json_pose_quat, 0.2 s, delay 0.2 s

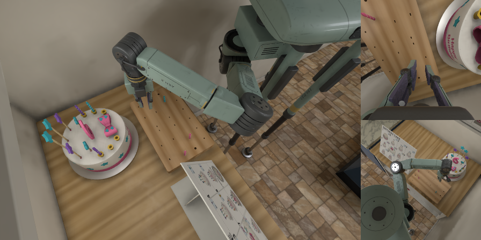R 616 139 1008, 0 1 -100, 100 3 0, 21. Base. Camera 553 539 1591, -9 -46 -88, -99 16 1
{"arm": {"position": [0.616, 0.139, 1.008], "rotation": [0.002, -0.698, -0.716, -0.002], "gripper": 0.021}, "base": [0.000, 0.000, 0.000]}

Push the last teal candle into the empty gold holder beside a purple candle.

{"arm": {"position": [0.579, 0.102, 0.998], "rotation": [-0.001, -0.796, -0.605, -0.001]}}
